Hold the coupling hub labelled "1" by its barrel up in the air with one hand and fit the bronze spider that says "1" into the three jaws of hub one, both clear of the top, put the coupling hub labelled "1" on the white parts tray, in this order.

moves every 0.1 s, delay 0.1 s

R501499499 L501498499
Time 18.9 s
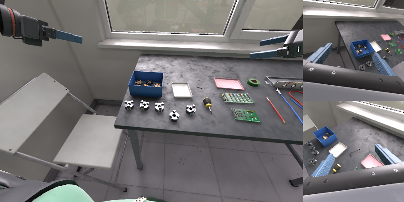C545 R604549374440547565569488572110e667621266 L431536366556547568579493440110e316589281

Re506494495 L500498499
Re516482486
R501498498e523474479
Re524471478 L501498498
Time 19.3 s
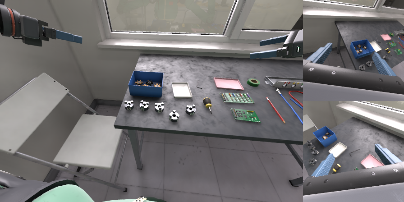C545 R604550374440547565569488572110e671618262 L431536366556547568579493440110e316589281

Re522470479
Re520470480
Re519468480
R500499499e517468483
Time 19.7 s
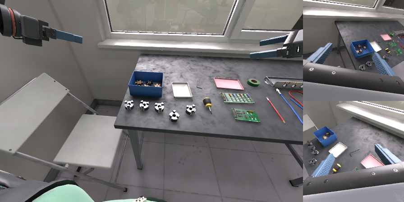C545 R604550374440547565569488572110e680605253 L431536366556547568579493440110e316589281

Re515469484
Re513470486
Re512471486
Re510473488
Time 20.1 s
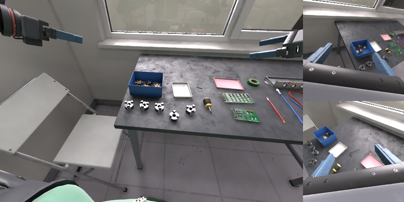C545 R604549374440547565569488572110e687591245 L431536366556547568579493440110e316589281

Re509474488
Re507475491
Re506477492
Re505477494
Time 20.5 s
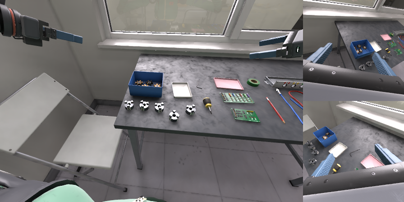C545 R604550375440547565569488572110e691579240 L431536367556547568579493440110e316589281

Re505479493
Re504481494
Re503482496
Re503483496
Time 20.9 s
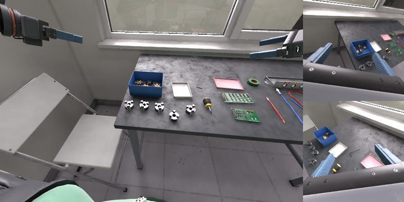C545 R604550375440547565569488572110e693570236 L431536367556547568579493440110e316589281

Re502484497
Re502486497
Re501487499
R501499498e501487498
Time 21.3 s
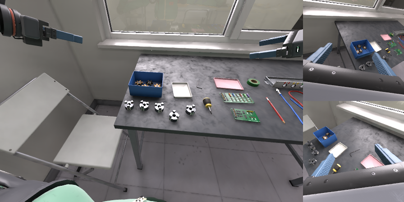C545 R604550375440547565569488572110e694562233 L431536367556547568579493440110e316589281

Re501486498
hold
hold
hold
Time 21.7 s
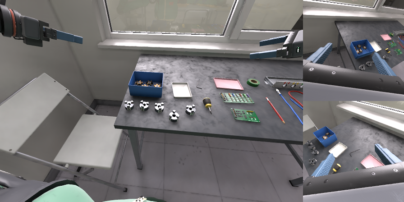C545 R604550374440547565569488572110e695557232 L431536367556547568579493440110e316589281

hold
R489504494500497500500 L510502506498497501500e495476508
R479509489499495499500 L519506513495495502500
R474512487498494499500e499500509 L524508517494494503500
R474511486498494499500e499499509 L524508516494493503500
